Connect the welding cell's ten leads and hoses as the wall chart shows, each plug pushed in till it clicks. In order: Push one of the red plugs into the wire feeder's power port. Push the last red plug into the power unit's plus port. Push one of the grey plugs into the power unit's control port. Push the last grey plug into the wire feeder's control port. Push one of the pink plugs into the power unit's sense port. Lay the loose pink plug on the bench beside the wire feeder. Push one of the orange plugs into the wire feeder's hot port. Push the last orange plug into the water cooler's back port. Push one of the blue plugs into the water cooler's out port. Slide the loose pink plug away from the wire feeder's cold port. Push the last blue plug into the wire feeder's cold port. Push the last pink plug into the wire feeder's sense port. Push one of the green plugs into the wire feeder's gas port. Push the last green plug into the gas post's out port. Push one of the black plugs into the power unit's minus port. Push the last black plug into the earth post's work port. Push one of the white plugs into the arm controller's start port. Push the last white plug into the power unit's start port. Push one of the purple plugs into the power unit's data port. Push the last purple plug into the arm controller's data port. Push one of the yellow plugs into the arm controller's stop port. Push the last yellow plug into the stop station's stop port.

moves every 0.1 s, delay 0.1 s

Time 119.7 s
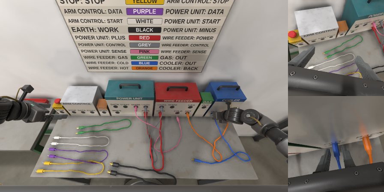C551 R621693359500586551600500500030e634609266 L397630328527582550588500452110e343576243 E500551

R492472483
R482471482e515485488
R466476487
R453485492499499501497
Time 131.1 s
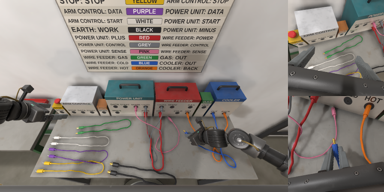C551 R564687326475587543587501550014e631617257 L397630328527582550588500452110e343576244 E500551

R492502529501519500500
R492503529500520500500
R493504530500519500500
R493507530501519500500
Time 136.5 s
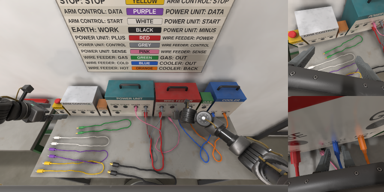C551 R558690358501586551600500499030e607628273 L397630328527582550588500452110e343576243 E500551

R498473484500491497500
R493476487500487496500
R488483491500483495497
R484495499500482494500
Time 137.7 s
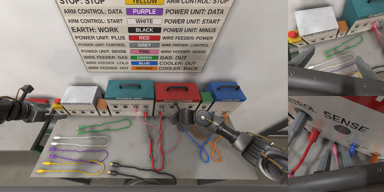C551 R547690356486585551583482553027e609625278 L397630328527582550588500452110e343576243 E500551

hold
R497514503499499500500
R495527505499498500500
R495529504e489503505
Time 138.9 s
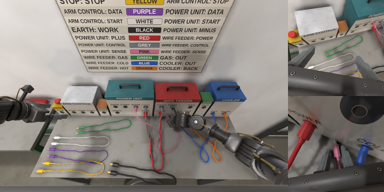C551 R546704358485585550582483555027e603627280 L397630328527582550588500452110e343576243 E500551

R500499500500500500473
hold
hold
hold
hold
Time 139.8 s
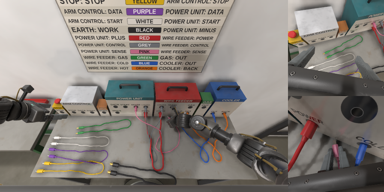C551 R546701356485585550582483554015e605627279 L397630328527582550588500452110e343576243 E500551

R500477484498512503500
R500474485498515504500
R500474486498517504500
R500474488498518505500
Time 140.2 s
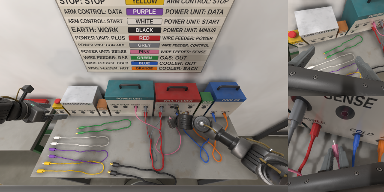C551 R546691349489586550591488539015e608628274 L397630328527582550588500452110e343576243 E500551

R499473491498518505500
R499472494498518505500
R499472500499517504500
R500474506499516504500e457519496
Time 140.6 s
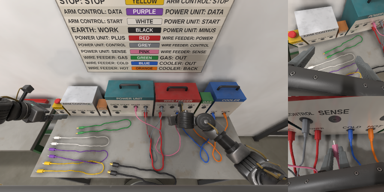C551 R546679346496587550599497513015e598635267 L396630328527582550588500452110e343576243 E500551

R500483513500513503500e466510505
R499493517500508502500e484501512
R499500518500504501500e498495515
R501503513e504493512
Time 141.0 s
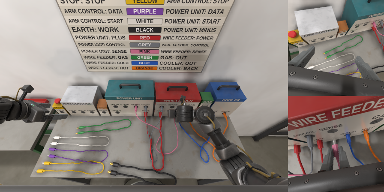C551 R546674351500587550600500500015e590637269 L397630328528582550588500452110e344576243 E500551

R501502507e505495507
Re502498502
hold
R500500499
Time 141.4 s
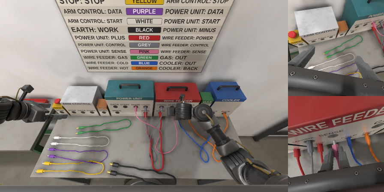C551 R546675354500587550600500500015e591636272 L396630328527582550588500452110e343576243 E500551

hold
R501501503
R500500506499500500500
R500500508
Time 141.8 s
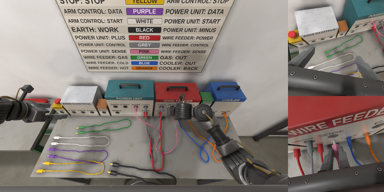C551 R546675355500587550600500500015e591635272 L397630328527582550588500452110e343576243 E500551

R499500507
R500500508
R500499508
hold
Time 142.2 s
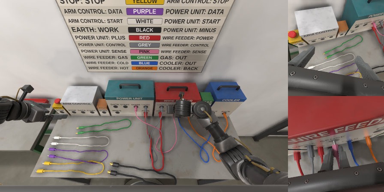C551 R546675358500587549600500500015e590635275 L397630328527582550588500452110e343576243 E500551

hold
hold
R500500507
R501500512
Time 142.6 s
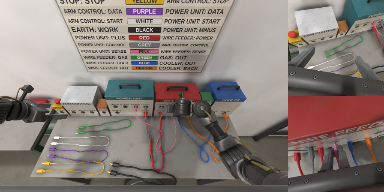C551 R546675359500587549600500500015e590634276 L397630328527582550588500452110e343576244 E500551

R500499512
R500499511
hold
hold
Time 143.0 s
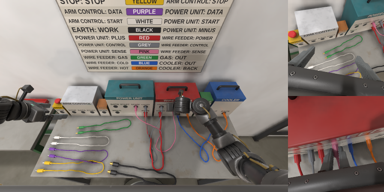C551 R546675362500588548600500500015e588634279 L396630329527582550588500452110e343576244 E500551

hold
hold
hold
R500500503
R500500500502500500516
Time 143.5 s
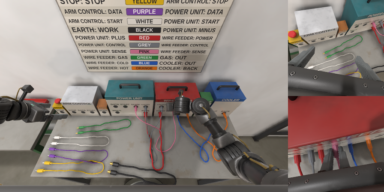C551 R546675362501588548600500499015e589633279 L396630329527582550588500452110e343576244 E500551

R500500499
hold
hold
R500497498
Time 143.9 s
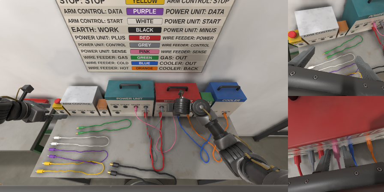C551 R546675361501587549600500499031e591633278 L397630328527582550588500452110e343576243 E500551

R499488493
R499479489
R499476489
R499477491500500500500
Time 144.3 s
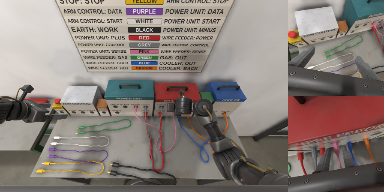C551 R546669358500587550600500500031e584636274 L396630328527582550588500452110e343576243 E500551

R500477485e422512477
R501479478e426509469
R502487481e463506474
Re501505485
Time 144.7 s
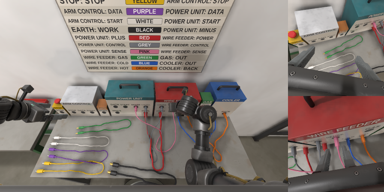C551 R546660351499587550600501500031e553642263 L397630328528582550588500452110e344576244 E500551

Re520505490
R502501500e522504492
Re520503492
Re519503494
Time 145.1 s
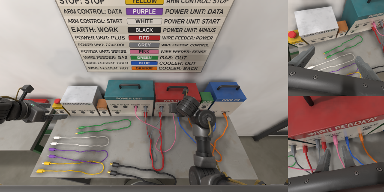C551 R546660350500587549600500500031e559644259 L396630328527582550588500452110e343576243 E500551

Re518502495
R500499498500500500495e517502495
R501496485e507504484
R501492469e495506472
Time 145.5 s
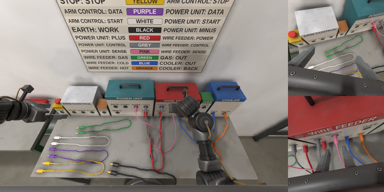C551 R546660350500587549600500500026e565644258 L397630328528582550588500452110e344576244 E500551

R500491463
R499494468
R499498481
hold
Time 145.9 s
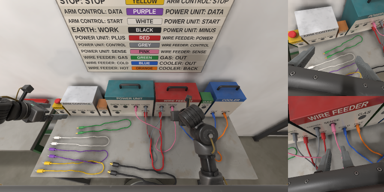C551 R546657336500587550600500500026e564647246 L397630329528582550588500452110e344576244 E500551

R501501501
hold
hold
R500499499 B500500505
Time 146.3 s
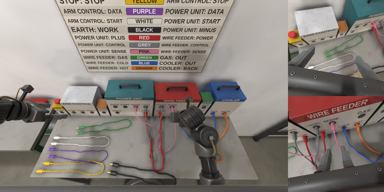C551 R546657335500587549600500500026e563647245 L396630328527582550588500452110e343576243 E500551

B500500515
B500500528
R499500500 L499500499 B500500540
B500500550
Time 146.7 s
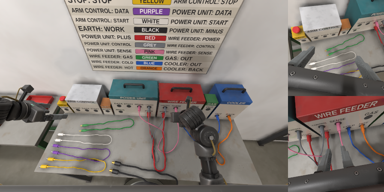C551 R546657335500587549600500500026e563647245 L396630328527582550588500452110e343575243 E500551

B500500560
R499499500 L499500499501499500500 B500500567
B500500574
L500500499500500500500 B500500578
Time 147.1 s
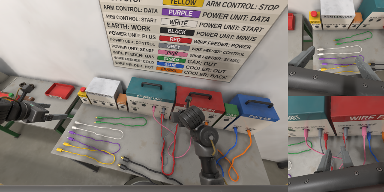C551 R546657336500587549600500500026e564647243 L396630328527582551588500453110e344575247 E500551

B500500582
B500500582
B500500581
B500500579
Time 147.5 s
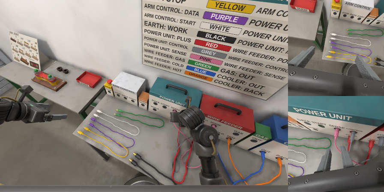C551 R546657336500587549600500500026e564647243 L396630328527582550588500453110e344575247 E500551

B500500573
B500500567
B500500559
B500500549
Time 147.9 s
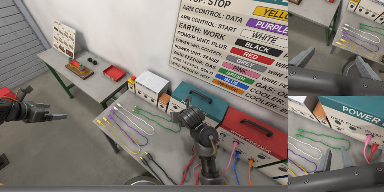C551 R546657336500587549600500500026e564647244 L396630328527582551588500453110e344575246 E500551

B500500538
L501499501 B500500527
R502501500 L502499501 B500500515
R502501499 L502500501
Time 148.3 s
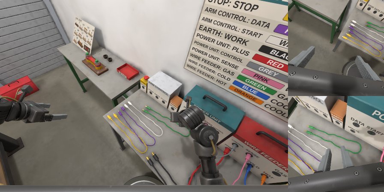C551 R546657336500587549600500500026e564647245 L396630328527582551588500453110e343575244 E500551

hold
hold
hold
R500499500
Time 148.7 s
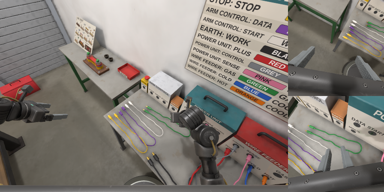C551 R546657335500587549600500500026e563647245 L396630328527582551588500453110e343575243 E500551

L500500500
hold
hold
R500500501
R497501505500498500500
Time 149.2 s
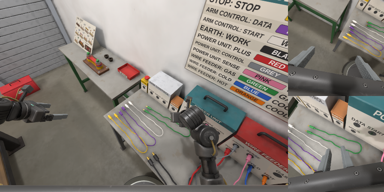C551 R546657335500587549600500500026e563647245 L396630328527582550588500453110e343576243 E500551

R492504512501495499500
R486507520502492499500
R480510528502489499500
R474512535503486499500
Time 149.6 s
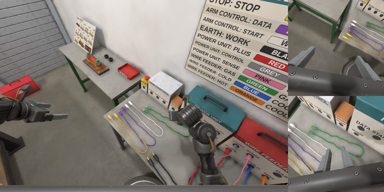C551 R543658340498586550600499506026e564646249 L397630329527582551588500453110e343576243 E500551

R470514538503483498500
R468516540503480498500
R466516539502479499500e498488539
R465517537502478500500e500485542
